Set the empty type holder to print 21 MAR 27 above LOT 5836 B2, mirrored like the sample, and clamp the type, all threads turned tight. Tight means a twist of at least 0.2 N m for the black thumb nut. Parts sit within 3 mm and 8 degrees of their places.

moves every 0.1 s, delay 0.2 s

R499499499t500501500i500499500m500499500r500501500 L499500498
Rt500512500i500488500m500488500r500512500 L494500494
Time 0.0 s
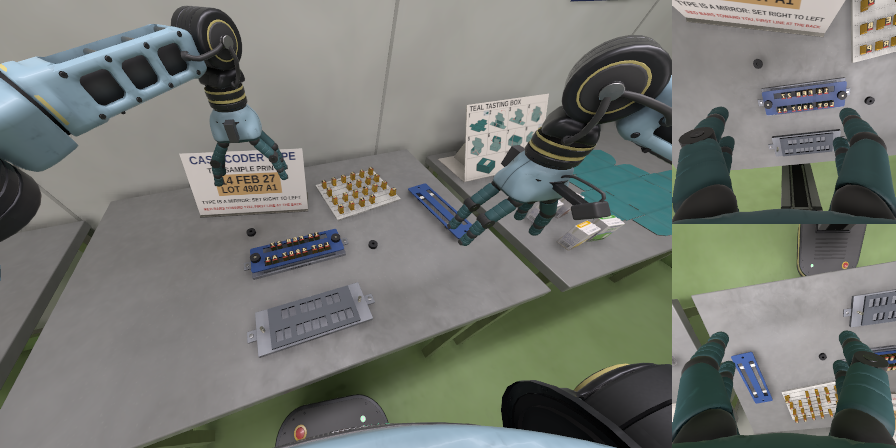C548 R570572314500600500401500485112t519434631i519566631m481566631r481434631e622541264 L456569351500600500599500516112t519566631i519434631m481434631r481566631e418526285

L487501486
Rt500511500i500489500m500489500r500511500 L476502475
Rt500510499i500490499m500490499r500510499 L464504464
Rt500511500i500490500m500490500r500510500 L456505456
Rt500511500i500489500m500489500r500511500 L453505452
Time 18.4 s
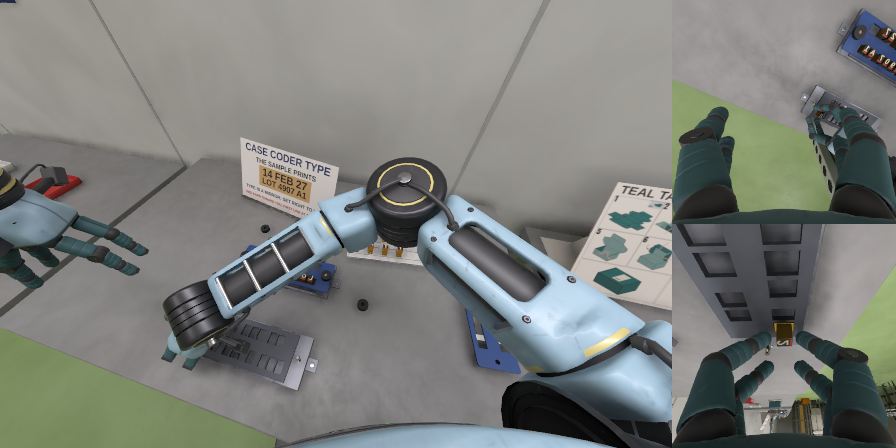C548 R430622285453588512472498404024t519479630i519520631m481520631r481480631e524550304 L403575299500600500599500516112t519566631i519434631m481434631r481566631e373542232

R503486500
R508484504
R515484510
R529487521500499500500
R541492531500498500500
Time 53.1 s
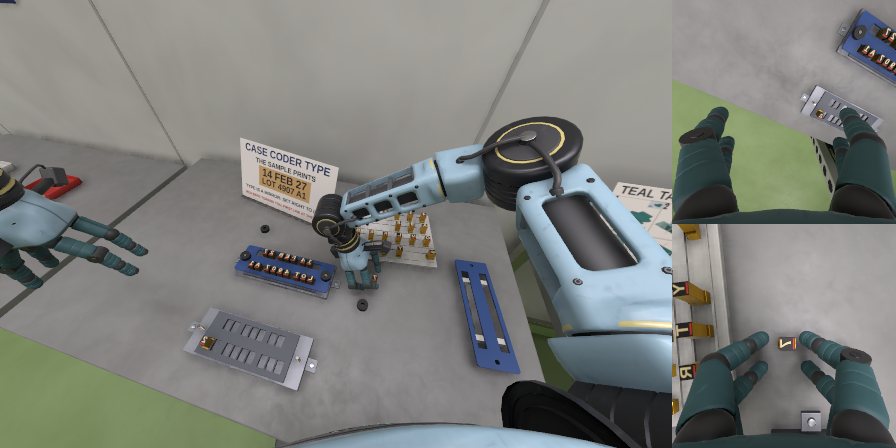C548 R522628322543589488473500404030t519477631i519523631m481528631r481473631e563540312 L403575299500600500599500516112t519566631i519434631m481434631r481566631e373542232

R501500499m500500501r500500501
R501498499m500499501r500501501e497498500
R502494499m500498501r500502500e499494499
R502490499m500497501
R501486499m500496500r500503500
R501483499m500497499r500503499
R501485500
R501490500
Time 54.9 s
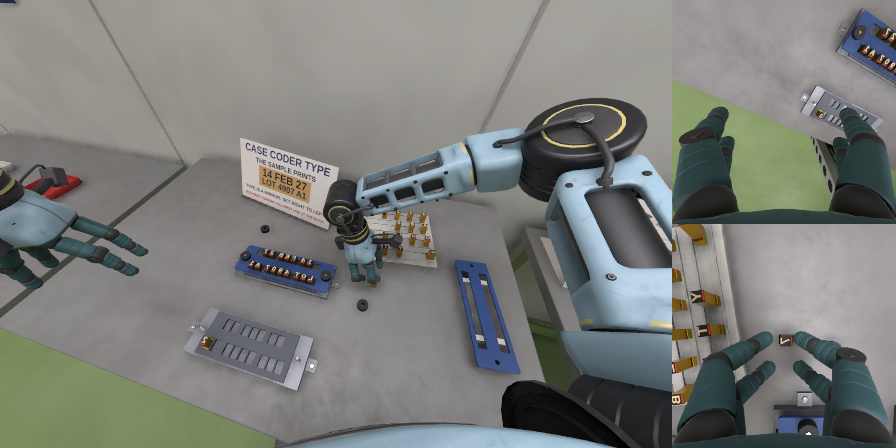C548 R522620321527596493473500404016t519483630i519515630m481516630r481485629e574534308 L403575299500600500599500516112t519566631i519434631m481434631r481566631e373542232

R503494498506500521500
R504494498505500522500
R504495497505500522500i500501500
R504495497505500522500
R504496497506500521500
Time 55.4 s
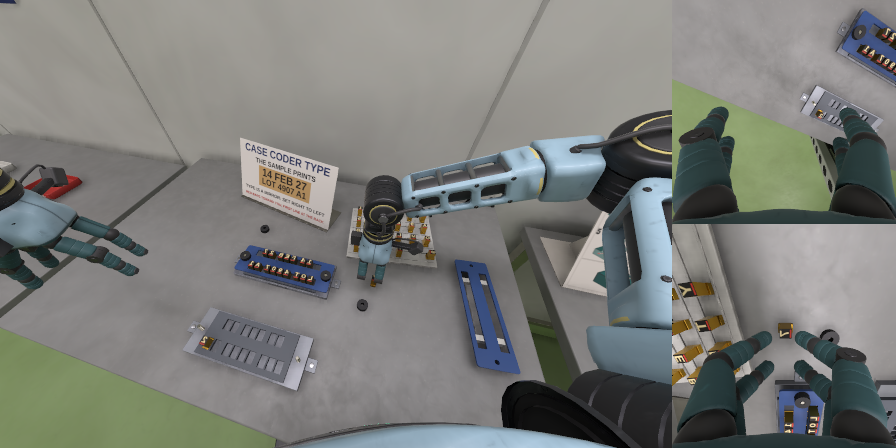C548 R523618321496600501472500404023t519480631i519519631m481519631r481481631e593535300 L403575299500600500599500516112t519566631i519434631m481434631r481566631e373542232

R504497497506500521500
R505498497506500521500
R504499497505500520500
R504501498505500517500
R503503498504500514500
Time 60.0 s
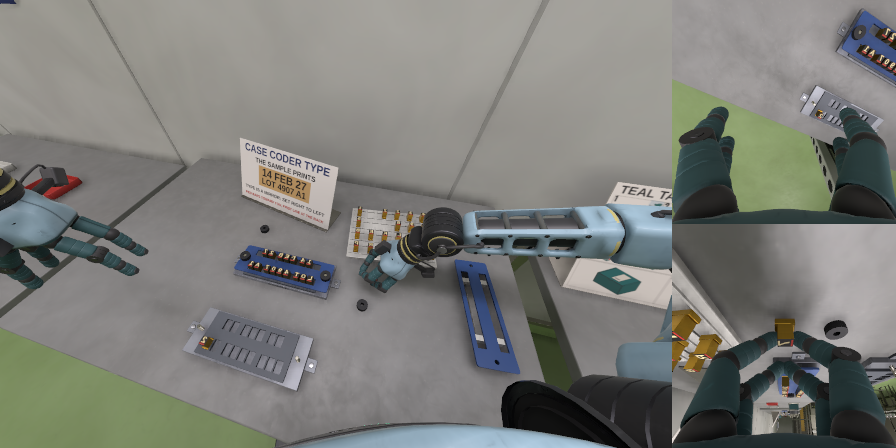C548 R521620321453587512474500403010t519488630i519515631m481505630r481495630e613547284 L403575299500600500599500516112t519566631i519434631m481434631r481566631e373542232

R449484483500501500500
R439493479
R435497477e444489544
R434499476e437492541
R433499477e433495536
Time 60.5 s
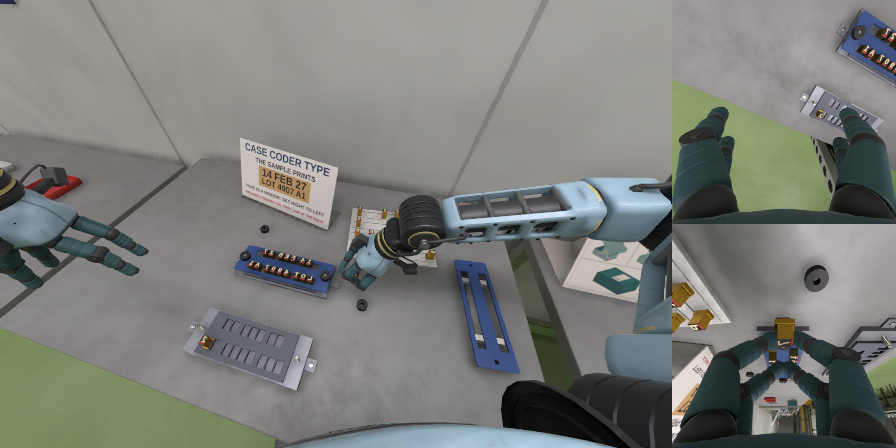C548 R503613315454588513473500404010t519488630i519515631m481505630r481495630e598542298 L403575299500600500599500516112t519566631i519434631m481434631r481566631e373542232

R433499476e429498529
R433499477e430502523
R434499477e430505516
R434499477500501501500e428504509
R434499477e429507503
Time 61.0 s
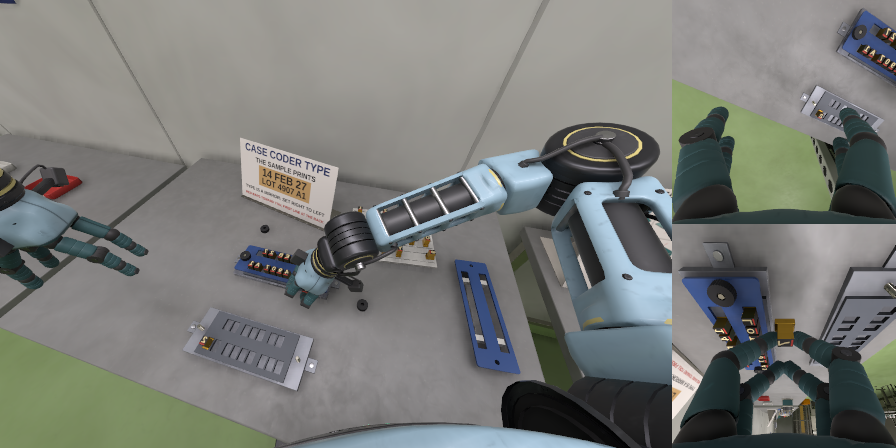C548 R475612306454588513473500404010t519488630i519515631m481505630r481495630e569541311 L403575299500600500599500516112t519566631i519434631m481434631r481566631e373542232

R435499477e431507497
R438500479e438509493
R445501481e444508489
R457503485
R470505489
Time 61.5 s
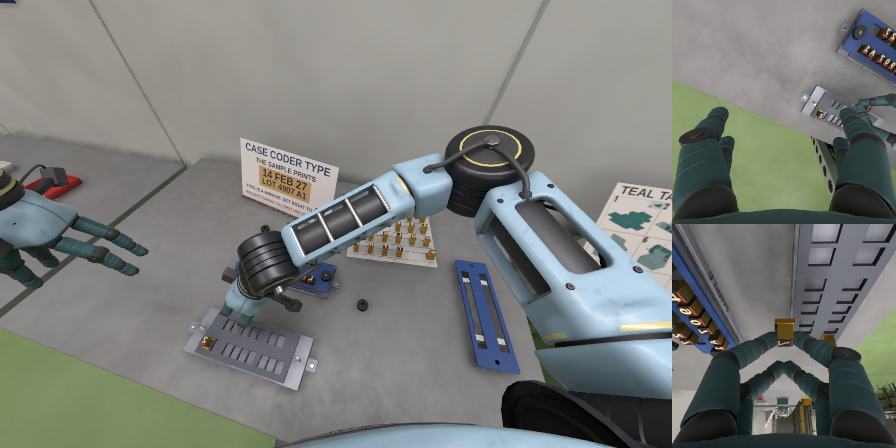C548 R447613298454588513472500404010t519488630i519515631m481505630r481495630e541543310 L403575299500600500599500516112t519566631i519434631m481434631r481566631e373542232

R484504494
hold
R499500499
Rt500513495i500477488
hold
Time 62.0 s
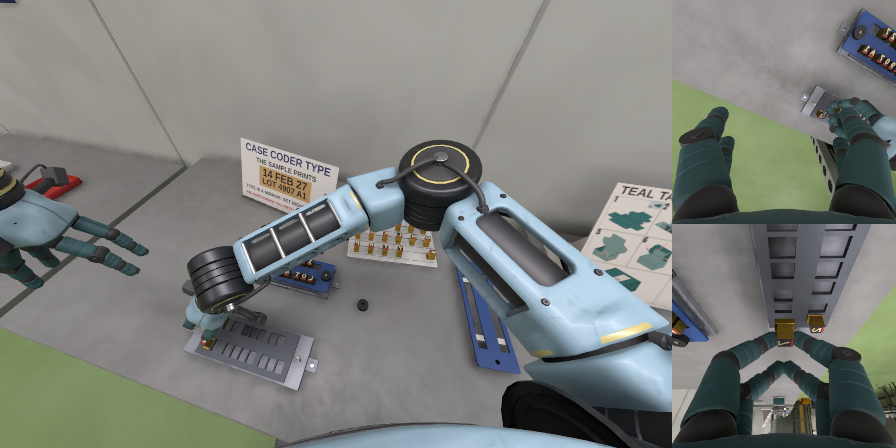C548 R437614294454588513472500404010t519488630i519515631m481505630r481495630e533545308 L403575299500600500599500516112t519566631i519434631m481434631r481566631e373542232

hold
hold
hold
R502499500
hold
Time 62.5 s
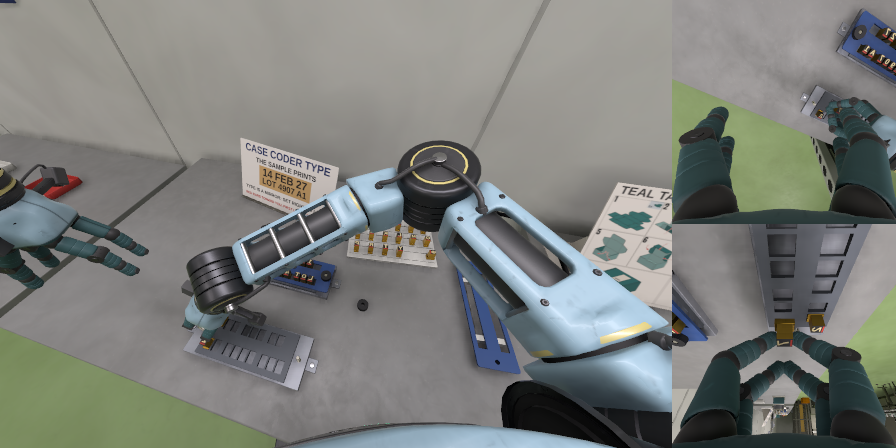C548 R437614295453587513472500404010t519488631i519514630m481505630r481495630e533545308 L403575299500600500599500516112t519566631i519434631m481434631r481566631e373542232

hold
R502499499
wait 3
R501505499
R502511499
R502515499
R502515499
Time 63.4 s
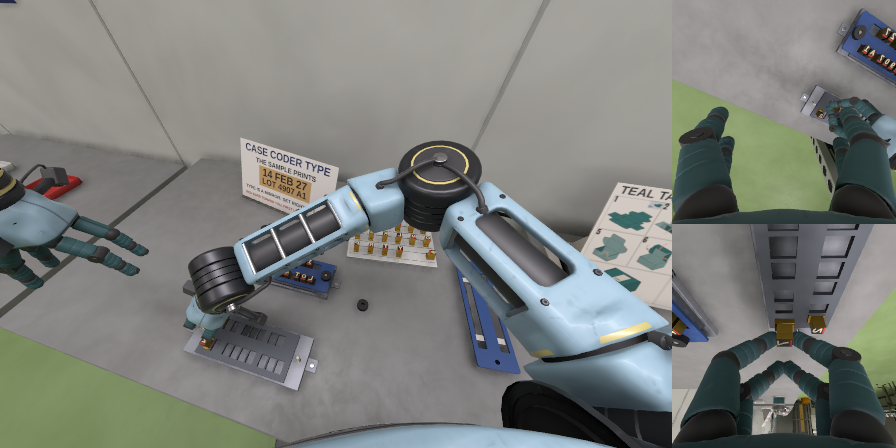C548 R437616295453587513472500404010t519488631i519514630m481505630r481495630e533546308 L403575299500600500599500516112t519566631i519434631m481434631r481566631e373542232

R501512499
R501510499
R501507499
R501506499
hold
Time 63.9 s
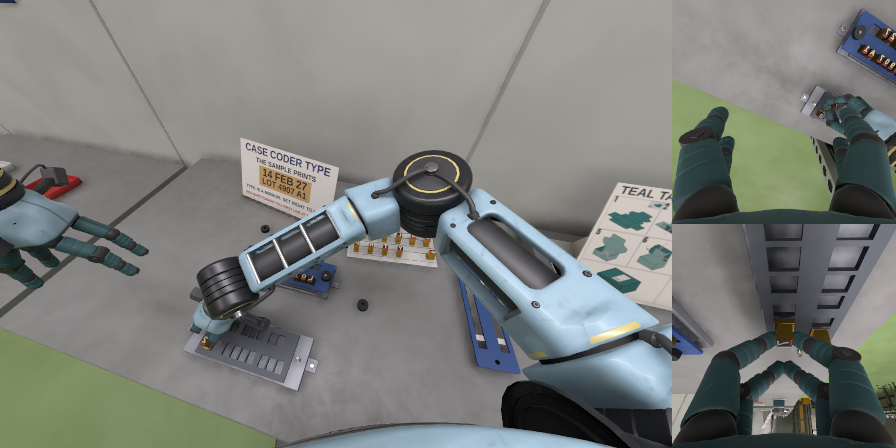C548 R437621295453587513472500404010t519488631i519514630m481505630r481495630e533549308 L403575299500600500599500516112t519566631i519434631m481434631r481566631e373542232

hold
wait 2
Rt500507497i500488495m500490495r500510495
Rt500501500i500501500m500501500r500501500
Rt500498500i500502500m500502500r500498500
Rt500496500i500504500m500504500r500496500
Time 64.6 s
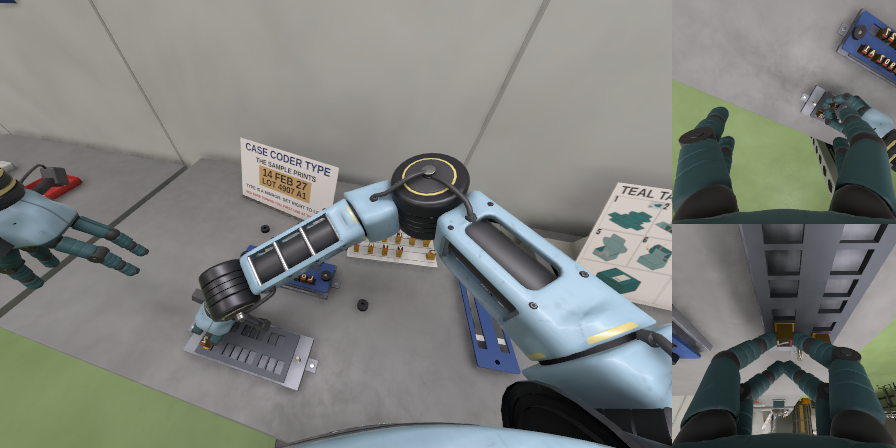C548 R437622295453587513472500404011t519487631i519514631m481505630r481494630e533550308 L403575299500600500599500516112t519566631i519434631m481434631r481566631e373542232

Rt500492500i500507500m500511500r500489500
Rt500492500i500507500m500511500r500489500
Rt500497500i500503500m500510501r500490501
Ri500499500
hold
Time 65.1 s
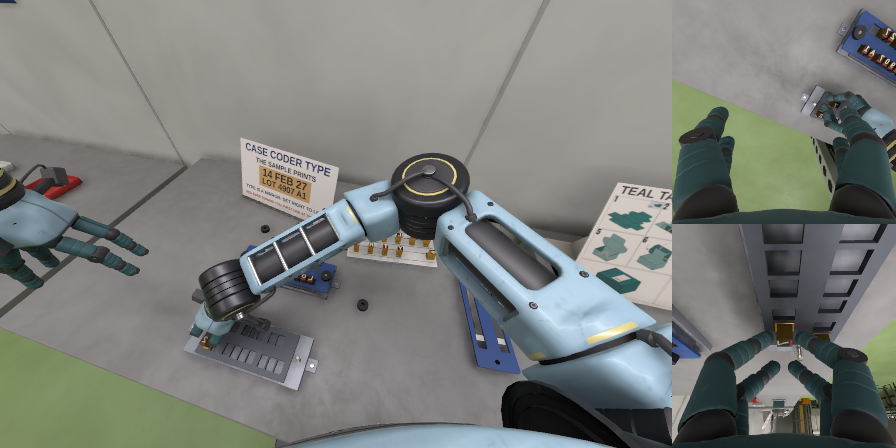C548 R437622295453587513472500404026t519479631i519522631m481516630r481484630e533550308 L403575299500600500599500516112t519566631i519434631m481434631r481566631e373542232

R501498499
R501497499
R501495499
R502492499
R502488499
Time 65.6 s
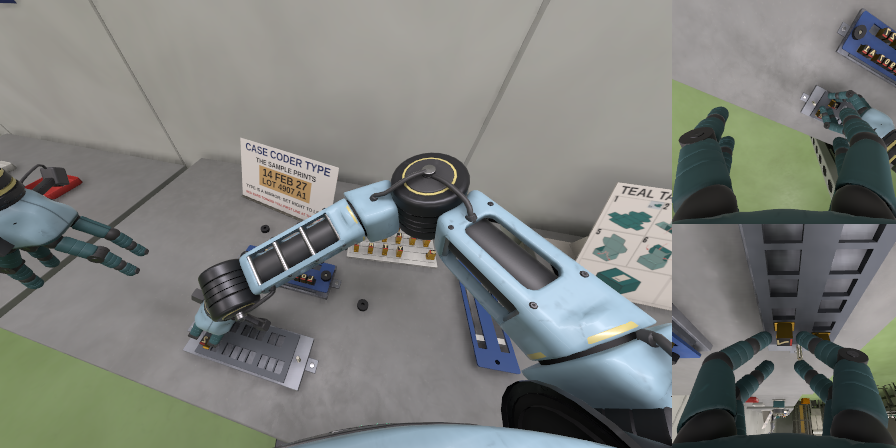C548 R437622295453587513472500404024t519480631i519520631m481519631r481480631e533549308 L403575299500600500599500516112t519566631i519434631m481434631r481566631e373542232

R505484502
R511483508
R522485518500499500500e526489508
R536489528500497500500e541491511
R546494537500497500500e551492511
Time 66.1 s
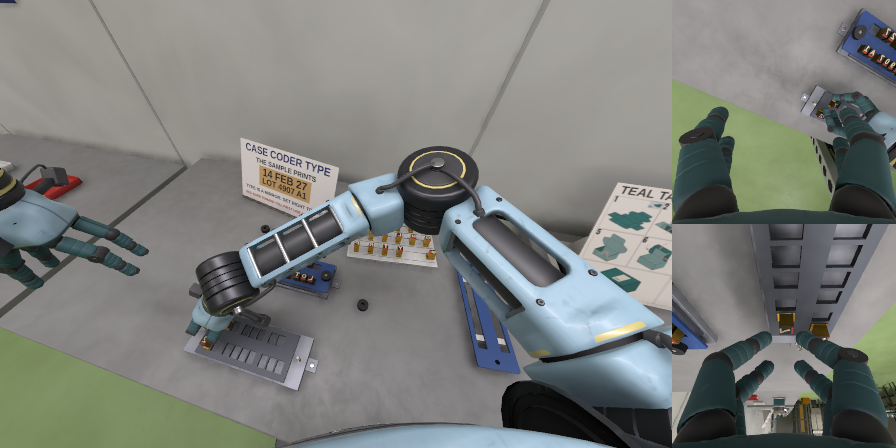C548 R439616296453587513472500404024t519480631i519520631m481520631r481480631e537546309 L403575299500600500599500516112t519566631i519434631m481434631r481566631e374542232

R552497542500497500500e558496509
R554499544500497500500e559498505
R555500544500496500500e559500501
R555500544e555501497
R555500544500497499500e551503494
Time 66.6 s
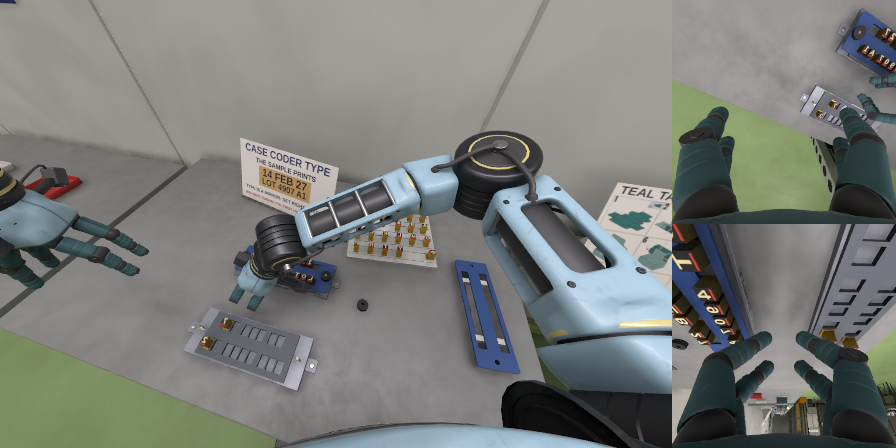C548 R458614312452587511476500403024t519480631i519520631m481520631r481480631e560544312 L403575299500600500599500516112t519566631i519434631m481434631r481566631e373542232

R555500544500497499500e548504491
R555500544500496499500e545506489
R555500544500497500500e542507487
R555500544500497500500
R555500544501497500500
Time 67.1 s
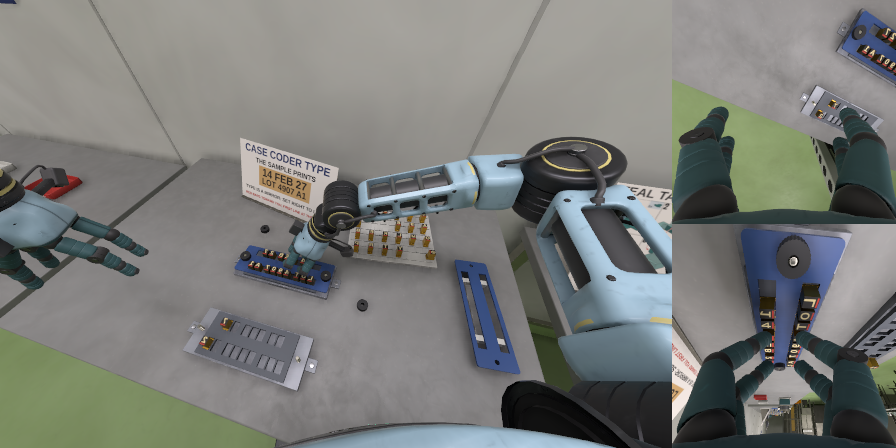C548 R481614331452587508482499402024t519480631i519520631m481520631r481480631e581546308 L403575299500600500599500516112t519566631i519434631m481434631r481566631e373542232

R555500544501496500500
R552500543
R549502540500497499500
R541504533
R531507524500498499500
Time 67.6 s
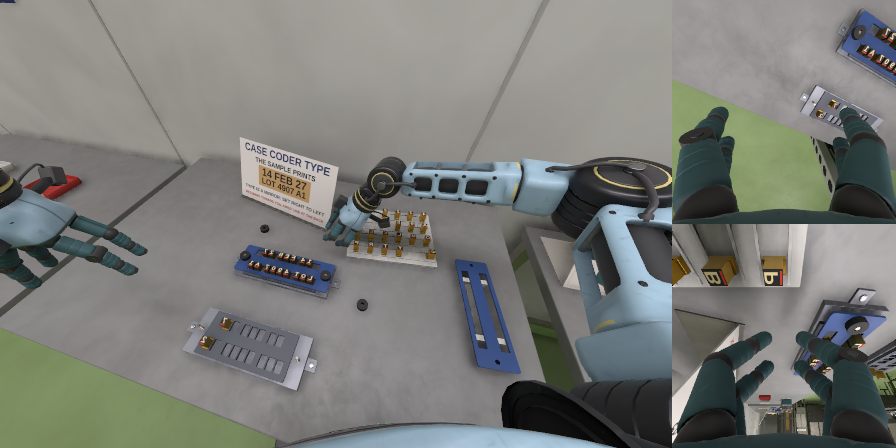C548 R504614350451587506486499401024t519480631i519520631m481520631r481480631e593550303 L403575299500600500599500516112t519566631i519434631m481434631r481566631e373542232

R519508514
R509510506501499500500
R503511502
R501512500
R501512499
